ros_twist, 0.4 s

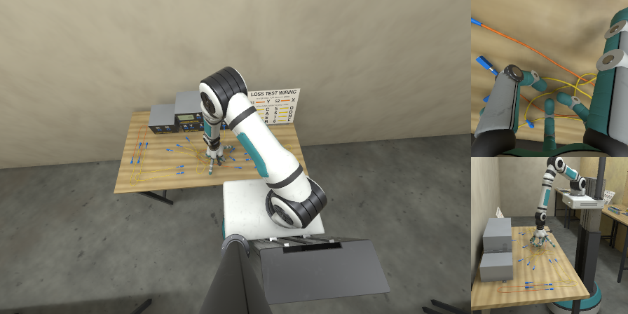R 432 271 17, 0 0 -100, 64 77 0, 25, tips 0 -21 132, 113 -37 129, 12 16 132, -12 17 132, -113 -37 129. Base. Camera 3 185 950, 41 -3 -91, -8 -100 0

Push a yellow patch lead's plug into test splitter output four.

twist: {linear: {x: 0.000, y: 0.000, z: 0.025}, angular: {x: 0.00, y: 0.00, z: 0.00}}
gripper: {position: 0.026}
thumb: {thumb_x: 0.000, thumb_y: 0.000, thumb_z: 0.000}
index: {index_x: 0.000, index_y: 0.000, index_z: 0.000}
middle: {middle_x: 0.000, middle_y: 0.000, middle_z: 0.000}
ring: {ring_x: 0.000, ring_y: 0.000, ring_z: 0.000}
little: {little_x: 0.000, little_y: 0.000, little_z: 0.000}
cmd_vel: {linear: {x: 0.000, y: 0.000}, angular: {z: 0.000}}
